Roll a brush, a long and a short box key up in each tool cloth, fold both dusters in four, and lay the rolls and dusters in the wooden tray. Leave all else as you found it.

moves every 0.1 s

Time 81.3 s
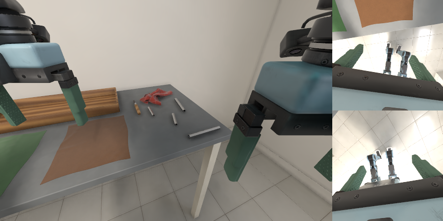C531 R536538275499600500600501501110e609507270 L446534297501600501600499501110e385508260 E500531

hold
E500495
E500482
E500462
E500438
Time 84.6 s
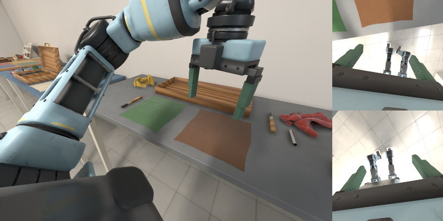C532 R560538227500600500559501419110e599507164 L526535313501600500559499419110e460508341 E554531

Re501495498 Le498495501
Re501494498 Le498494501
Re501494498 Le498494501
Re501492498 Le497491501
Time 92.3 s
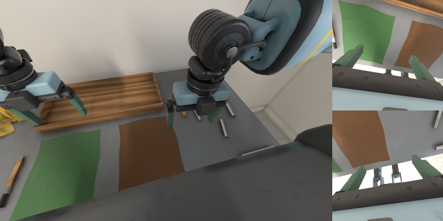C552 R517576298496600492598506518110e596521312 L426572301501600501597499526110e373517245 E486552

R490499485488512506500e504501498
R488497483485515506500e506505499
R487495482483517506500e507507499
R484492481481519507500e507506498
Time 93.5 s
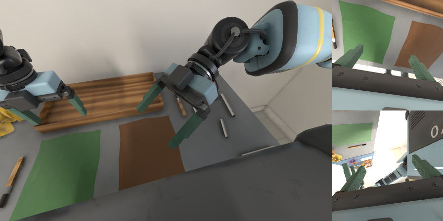C552 R492554286431545443555482419110e607531309 L426572301501600501597499526110e373517245 E486552

R480467536455534501500e513513494
R485470547453534501500e512511493
R491476557451534501500e514511492
R498484566449534501500
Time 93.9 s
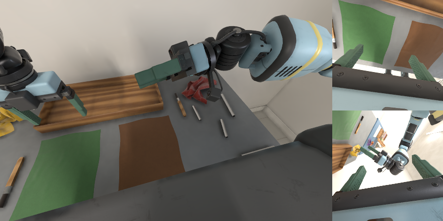C552 R485541306406510467514426435110e612535306 L426572301501600501597499526110e373517245 E486552

R506494572447534501500
R514504576446534502500
R523516576445534503500
R532529573444534504500
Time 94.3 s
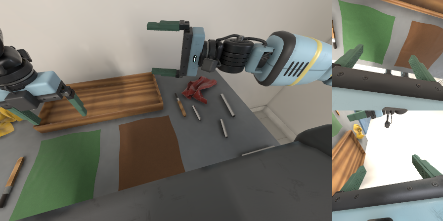C552 R491543338401501516501400509110e618540302 L426572301501600501597499526110e373517245 E486552

R541541567444534505500
R547548558447534505500
R549543553458534503500
R549535550468532499500e503505497
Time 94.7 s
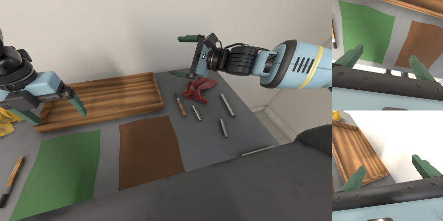C552 R511562365421524556529434569110e622543298 L426572301501600501597499526110e373517245 E486552

R550531543473530498500
R551531533474529497500
R552531524475528497500e501502499
R550530514475527497500e501504499
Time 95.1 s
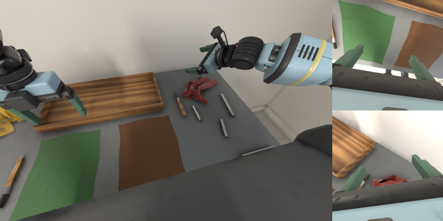C552 R534576381451552570560462571110e624544297 L426572300501600501597499526110e373517245 E486552

R548530506475525497500e501503499
R545527499476523498500e501501499
R542525492477522498500e501502499
R538521487478520497500e501502499
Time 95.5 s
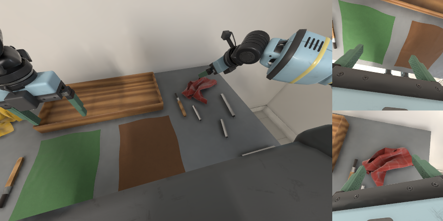C552 R554588380477578558582484554110e624545296 L426572300501600501597499526110e373517245 E486552

R534519483479518498500e500501499
R530516481480517498500e500501500
R527512480481515498500e500501500
R523511479481513498500e500502500
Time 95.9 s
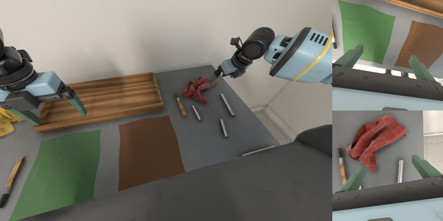C552 R568595372492593536594495535110e625546296 L426573300501600501597499526110e373518245 E486552

R520505480484511498500
R516506480485510498500
R514503482487509499500
R511501484488507499500
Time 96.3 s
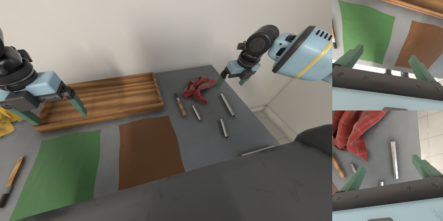C552 R575597364498599515598499520110e625546295 L426572301501600501597499526110e373517245 E486552

R510501486490506499500
R507500489492504499500
R505500491494503499500
R503500494496502500500e500504500
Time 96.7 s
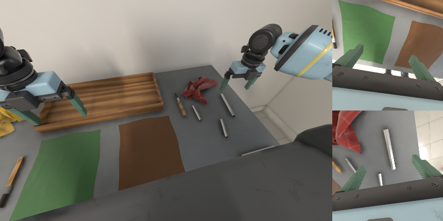C552 R579597358500600502599500513110e625546295 L426572301501600501597499526110e373517245 E486552

R502500497498501500500
R501500499
hold
hold
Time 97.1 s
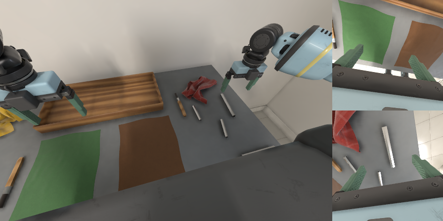C552 R579597357500600500599500512110e625547295 L426572301501600501597499526110e373517245 E486552

R500506500500500500460
R501513500500500500460
R501520500499500499460
R501524500500500500460
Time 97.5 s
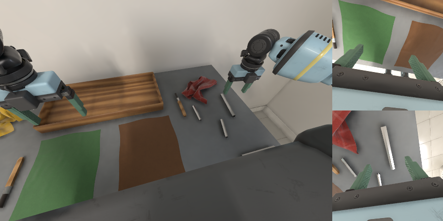C552 R579602357500600500599500512071e625548295 L426572301501600501597499526110e373517245 E486552

R501526500500500500474
R502526501
R501526501
R501525500
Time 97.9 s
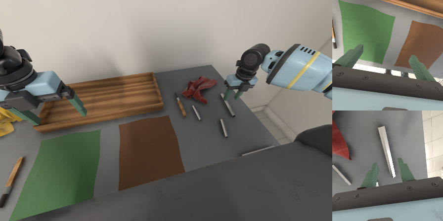C552 R580614358500600500599500512045e625552295 L426572301501600501597499526110e373517245 E486552

R501521500
R501515500
R500507500
R500502500
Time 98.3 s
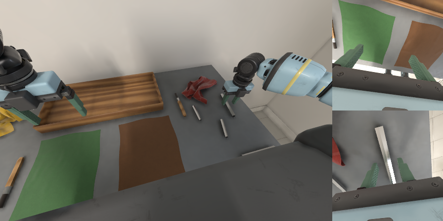C552 R580621357500600500599500512045e624554295 L426572301501600501597499526110e373517245 E486552

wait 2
R500501500
R500502500
R500503500
R500503500
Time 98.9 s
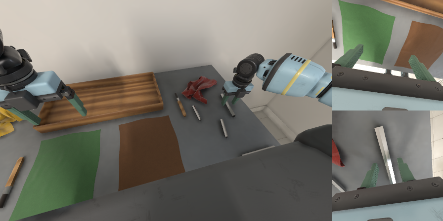C552 R580622358500600500599500512045e624555295 L426572301501600501597499526110e373517245 E486552

R500503501
R500503501
R500504500
R500504500
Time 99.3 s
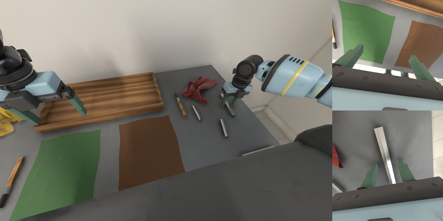C552 R580623358500600500599500512045e624555295 L426572301501600501597499526110e373517245 E486552

R500503500
R500503500
R500503500
R500503500
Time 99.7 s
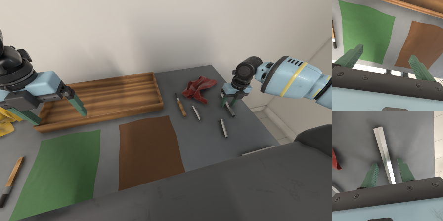C552 R580624358500600500599500512045e624556295 L426572301501600501597499526110e373517245 E486552

R500503500
R500504500
R500504500
R500500500
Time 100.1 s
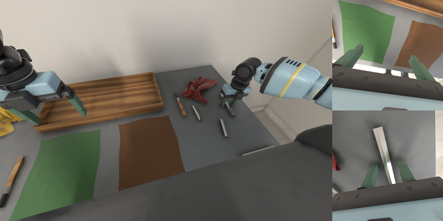C552 R580625358501600500599499512045e624556296 L426572301501600501597499526110e373517245 E486552

hold
hold
hold
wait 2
R500500500500499500496
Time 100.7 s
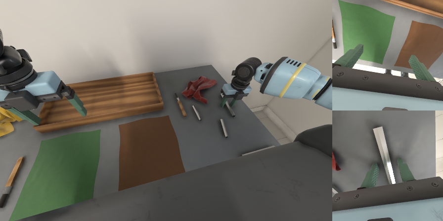C552 R580625358500600500599500512045e624556295 L426572301501600501597499526110e373517245 E486552

hold
R500500500500500500496
hold
R500500500500500501496
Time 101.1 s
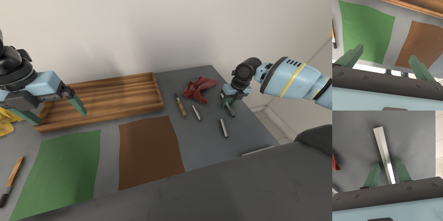C552 R580625358500600500599500512037e624556295 L426572301501600501597499526110e373517245 E486552

hold
R500500500500500500496
hold
R500500500500500500496
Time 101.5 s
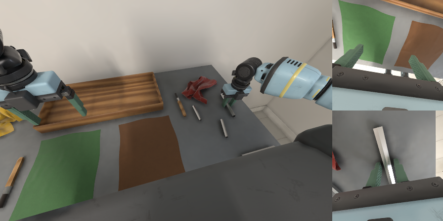C552 R580625358500600500599500512029e624556295 L426572301501600501597499526110e373517245 E486552

hold
R500500500500500500496
hold
R500500500500500500496
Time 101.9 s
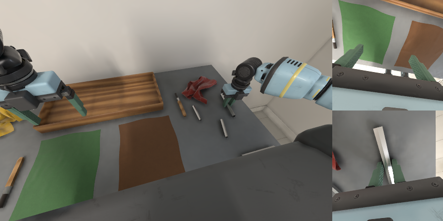C552 R580625358500600500599500512021e624556295 L426572301501600501597499526110e373517245 E486552

hold
R500500500500500500496
hold
hold
hold
hold
R500499500
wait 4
R499490500500498500500
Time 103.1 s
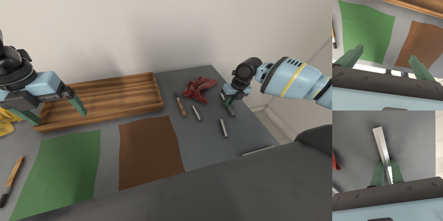C552 R580625358500600500599500512017e624556295 L426572301501600501597499526110e373517245 E486552

R496480499500495500500
R491471497501493500500
R486467494500490499500
R481473491500487499500
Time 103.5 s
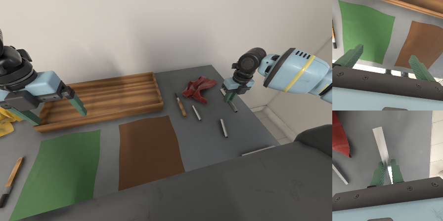C552 R577614356500600500597500523017e624553295 L426572301501600501597499526110e373517245 E486552

R476486489500485500500
R471495486500485500500
R467498484500484500500
R466499483500484500500e489501510
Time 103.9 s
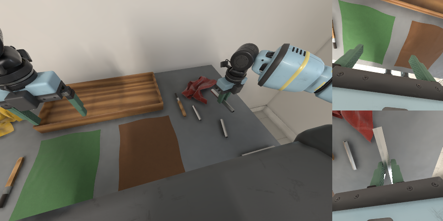C552 R565610350501600501589499545017e621553298 L426572301501600501597499526110e373517245 E486552

R466500483499484500500e488499511
R467500484500484500500
R466500484500484501500
R466500483500485501500
